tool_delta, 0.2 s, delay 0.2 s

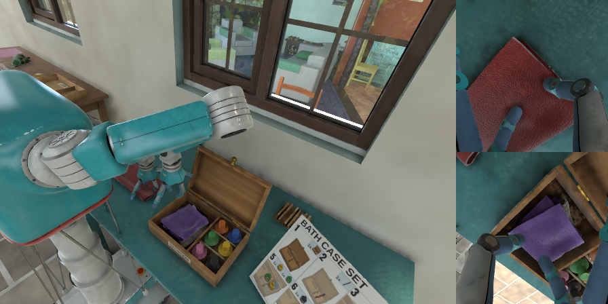R -139 640 560, 0 100 0, 82 0 -57, 27, tips 0 -20 123, 96 0 108, 0 20 123, -92 0 112. L -285 792 713, 0 100 1, 81 1 -59, 41, tips 0 27 123, 96 0 108, 0 -27 123, -96 0 109. Base. Camera 811, 6 61 79, 100 -10 0

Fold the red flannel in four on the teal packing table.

R500500500500500500499t500499500i500500500m500500500r496500496 L500499503500500500493t500495500i501500500m500504500r500500501 B500500500
